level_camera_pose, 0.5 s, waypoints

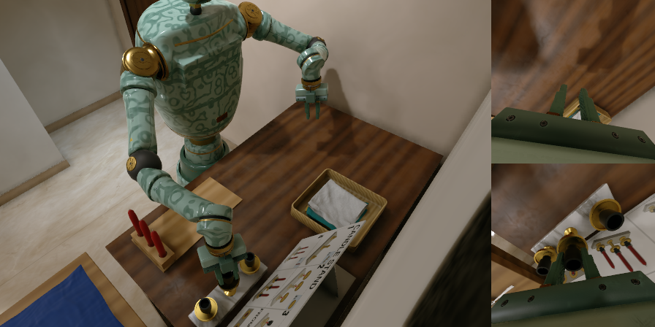R -64 783 346, 8 98 -18, 93 -1 36, 30. L 238 718 942, 15 98 -13, 95 -18 -25, 24. Base. Camera 897, -2 72 69, 100 2 0
R484696337508598482593499536030 L560679485515598487595482475024 B500500500

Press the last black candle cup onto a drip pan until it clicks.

R484695336509598481593499536025 L559680486
